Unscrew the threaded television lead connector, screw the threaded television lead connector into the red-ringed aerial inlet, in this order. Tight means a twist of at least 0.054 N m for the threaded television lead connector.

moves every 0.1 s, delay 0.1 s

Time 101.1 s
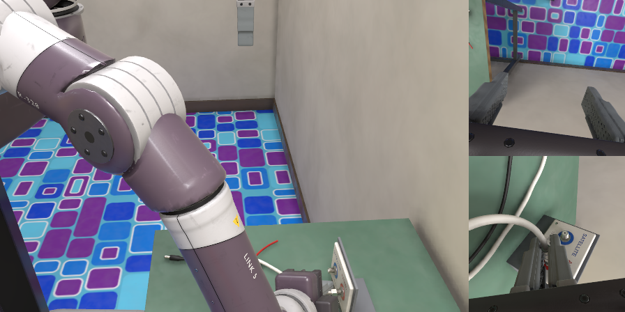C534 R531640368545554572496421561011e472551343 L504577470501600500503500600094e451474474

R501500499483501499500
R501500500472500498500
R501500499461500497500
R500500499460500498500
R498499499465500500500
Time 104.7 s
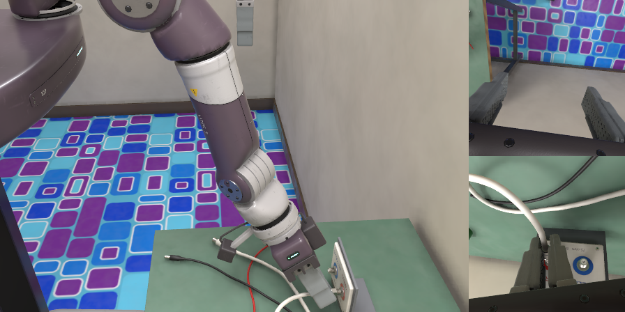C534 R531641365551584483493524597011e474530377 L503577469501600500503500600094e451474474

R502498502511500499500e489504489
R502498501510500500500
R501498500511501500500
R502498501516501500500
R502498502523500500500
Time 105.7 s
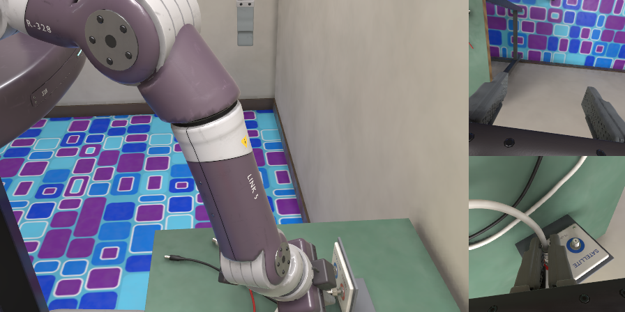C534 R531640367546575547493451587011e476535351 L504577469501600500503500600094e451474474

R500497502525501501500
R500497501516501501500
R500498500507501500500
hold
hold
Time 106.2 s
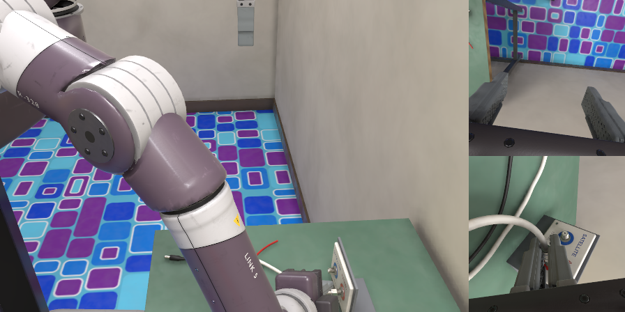C534 R531640368544553572496421561011e472551343 L504577469501600500503500600094e451474474

hold
R501499499490501499508
R501500499478501498500
R501501499466500498500
R501501499459500498500
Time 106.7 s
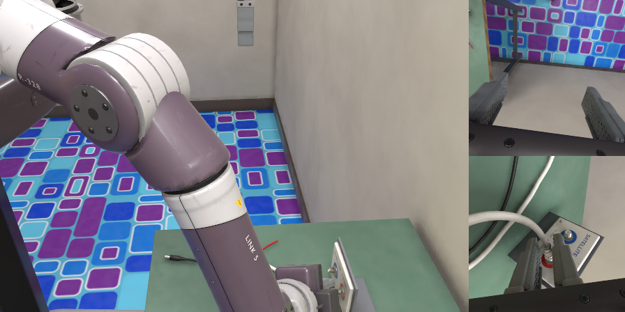C534 R532640367546563562495432573019e474544345 L504577469500600500503500600094e451474474

R498500499461500498500
R497499498467500499500
R498499497470501500500e492491538 Le501500500
R498499498476501500500
R497499500484500500500
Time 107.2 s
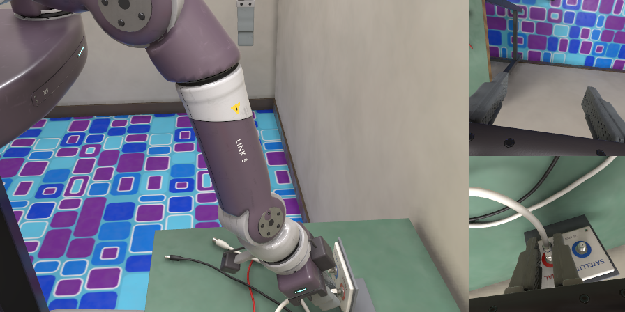C534 R533640366550586512493490599019e476528364 L504577469500600500503500600094e451473474

R498499500487500500500
R499499500489500499500
R499499500489500499500e490507514
R499499500489500500500e500504512
R498499499489501500500
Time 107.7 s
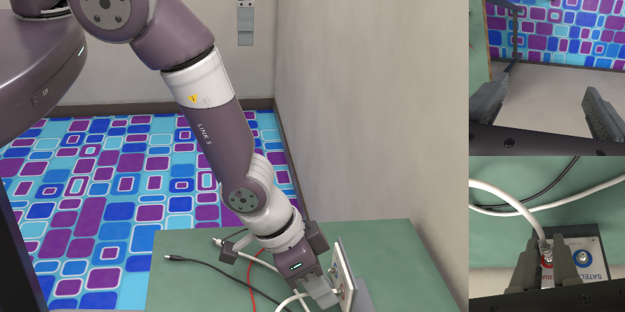C534 R532640366551585489493517598019e468532376 L504577469500600500503500600094e451474474

R499499498489501500500
R499499498482500499500
R500498497468500498500
R498498496458500498500
R496497496454500498500
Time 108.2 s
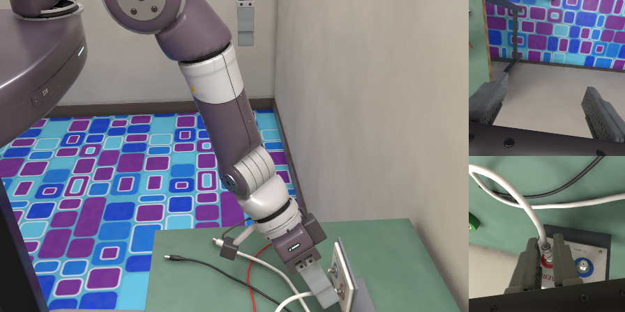C534 R533640365553573458494553585019e476536389 L504577469501600500503500600094e451473474

R497496498457501497500
R497496499464501497500
R497497499476500498496
R498498500489500498500
R499498500496500499496
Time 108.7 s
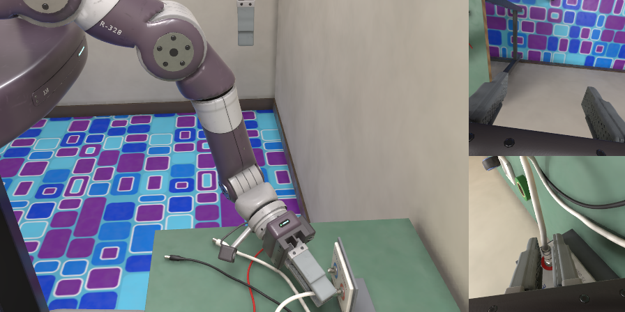C534 R532639364555534424497592539015e475557401 L504577470501600500503500600094e451473474

R500499500
R500499500500500499497
hold
R500499500504499500500
R500500500511499500500
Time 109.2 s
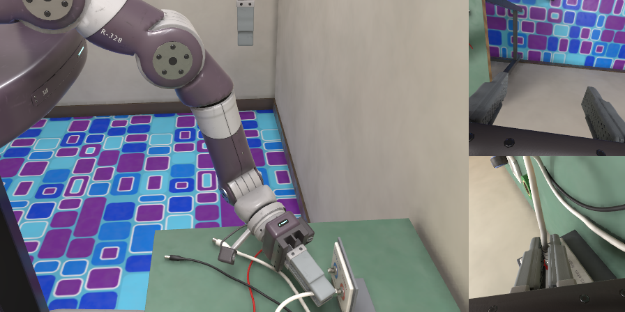C534 R532639364555533423497593538011e475556401 L504577470501600500503500600094e451473474

R500500501520500501500
R501501501528500501500
R501501502532500501500
R501501502534500501500
R502500503534501501500
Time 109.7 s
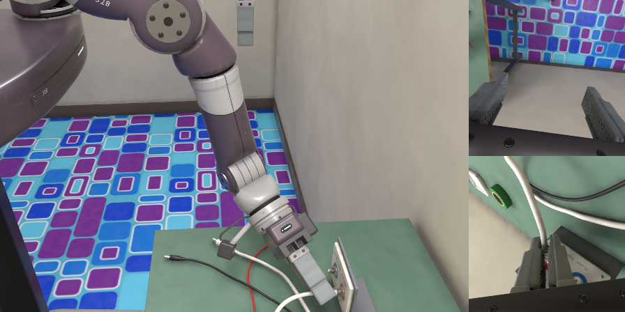C534 R532640364554562443495570571011e477540393 L504577469501600500503500600094e451474474

R502500503534501501500
R502499503530501501500e483490468 Le500500499
R501499502520501501500
R502498502512500500500
R502498500509501500500e491503490
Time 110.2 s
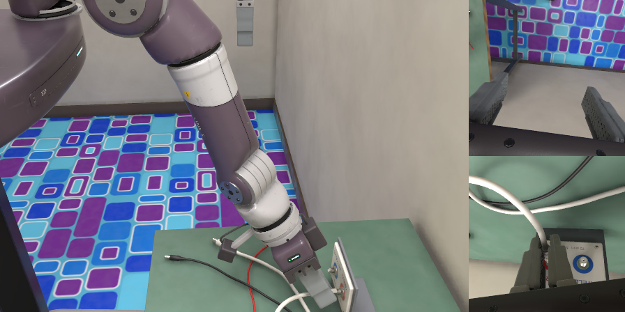C534 R531641365551585485493522597011e470531376 L503577469500600500503500600094e452474474

R502499498508501500500e512493488 Le500500500
R502498500510501499500e524487485 Le500500501
R502498501512500500500
R502498501516500500500
R502498502521501500500
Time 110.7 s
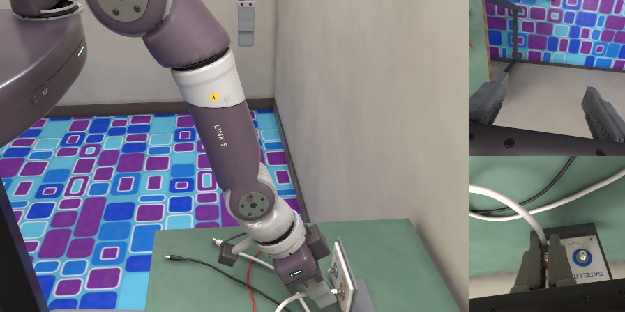C534 R531641366550587502493502600011e474528369 L504577469500600500503500600094e452474474

R502498502524501500500
R502498503528501501500
R502498503532501501500
R501498503534501501500
R501497502532501502500
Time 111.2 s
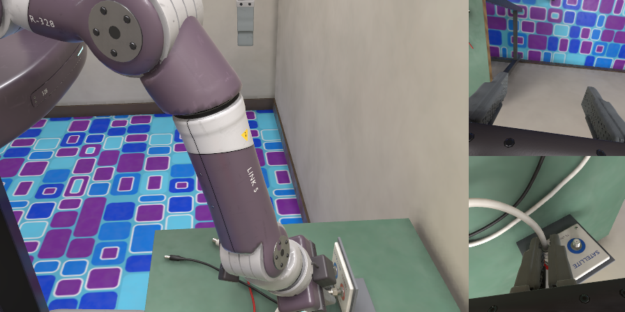C534 R531640367547577543493454589011e477534352 L504577469501600500503500600094e451474474

R500497502526501502500
R500498501519501501500
R500498501510501500500
hold
hold
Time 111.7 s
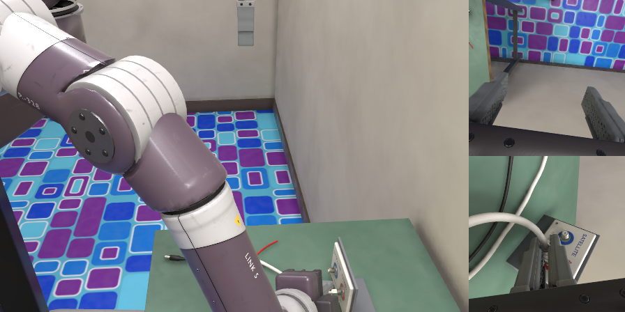C534 R531640368544553572495421561011e472551343 L504577469501600500503500600094e451474474

R501500500489501499508
R501500499478501498500
R501501499467501498500
R500500498459501498500
R498500498461500499500
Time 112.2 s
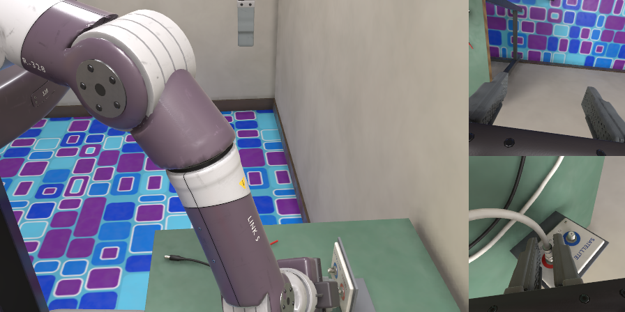C534 R532640367548570553494442581019e476539348 L504577469500600500503500600094e451474474

R497500499467500499500
R499499498471500499500
R498499498475500500500e488498534 Le501500500
R498499498480500500500
R498499500483500499500
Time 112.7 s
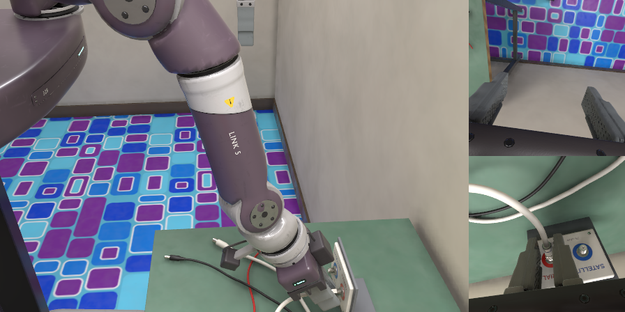C534 R532640366550586506493498600019e476528367 L504577469500600500503500600094e451473474

R499499501484500499500
R499499499484501500500
R499499498482501500500
R500499497472500498500
R499498495460500497500
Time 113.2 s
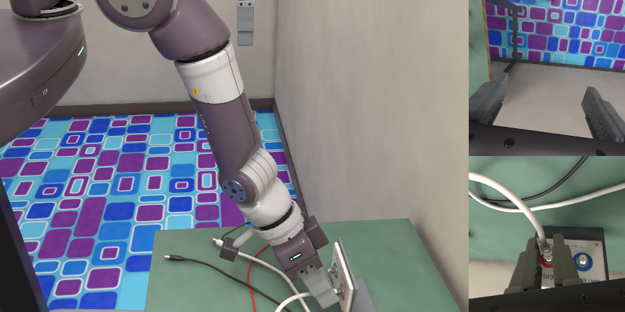C534 R532640366552582476493532594019e476531382 L504577469501600500503500600094e451473474

R497497495454501498500
R497496497453501498500
R496496498460501497500
R496497498469501497496
R498497498482500498500
